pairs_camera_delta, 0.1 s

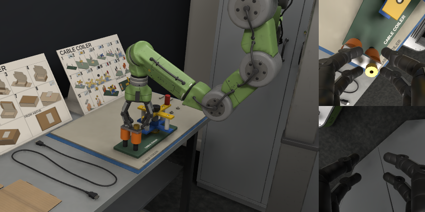R 514 -180 1894, -7 91 40, -29 -41 87, 36, tips 18 -26 147, 18 26 147, -18 26 147, -18 -26 147. L -79 59 1351, -6 91 42, 100 7 1, 27, tips 18 22 147, 18 -21 146, -18 -22 147, -18 22 147. Base. Camera 737, 7 -91 -41

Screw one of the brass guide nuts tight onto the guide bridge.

R: position x=+0 y=+0 z=+0 index index_x=+0 index_y=+0 index_z=+0 middle middle_x=+0 middle_y=+0 middle_z=+0 ring ring_x=+0 ring_y=+0 ring_z=+0 | L: position x=+0 y=+0 z=+0 rotation rx=+0.0 ry=+0.1 rz=+0.0 grip=-17 thumb thumb_x=+0 thumb_y=-11 thumb_z=+0 index index_x=+0 index_y=+10 index_z=+0 middle middle_x=+0 middle_y=+11 middle_z=+0 ring ring_x=+0 ring_y=-11 ring_z=+0 | base forward=+0 left=+0 turn_left=+0.0
